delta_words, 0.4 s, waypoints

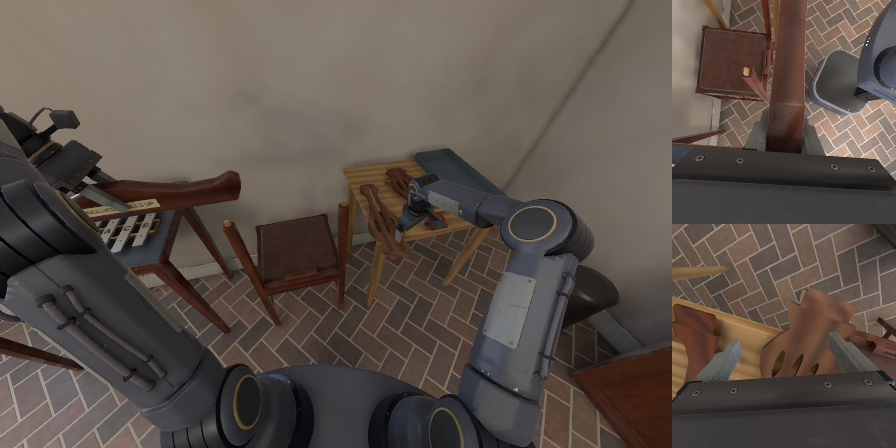R 273 609 548, 9 98 15, -82 16 -55, 110. L -456 316 370, 44 89 11, 25 0 -97, 32. Base. Camera 694, 0 73 69, 100 0 0

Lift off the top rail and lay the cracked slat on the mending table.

R right 72 up 44 near 4 tipaway 8 ccw 39 tipright 13 open 1 L up 2 close 31 B500500500
